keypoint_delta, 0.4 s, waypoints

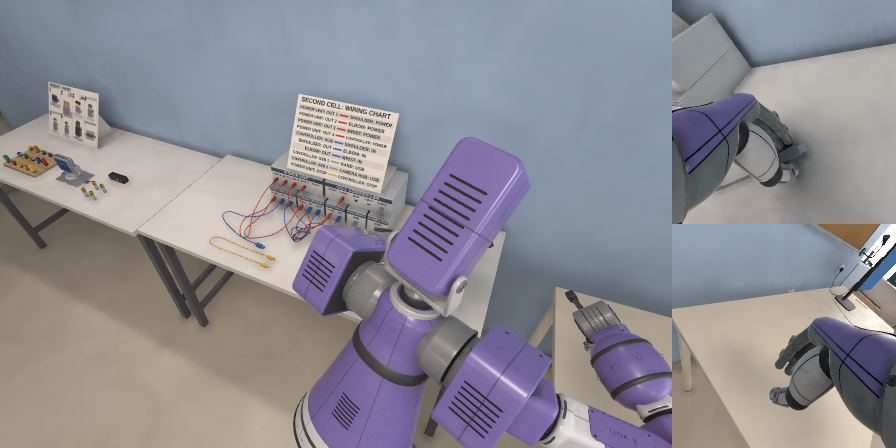R 637 921 488, 1 100 9, 100 -2 9, 25, tips 15 27 124, 24 67 125, 7 66 125, -10 41 66. L 396 1098 944, 10 99 5, 30 2 -95, 27, tips 15 -25 124, 24 -68 126, 6 -68 125, -10 -40 66. Base. Camera 1113, -2 69 72, 100 3 0

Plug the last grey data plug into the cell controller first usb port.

R500500500496500500505500501t500500500i500499500m500500500r500500500 L500501500495499515505499485t500491500i500507500m500507500r500500500 B500500500
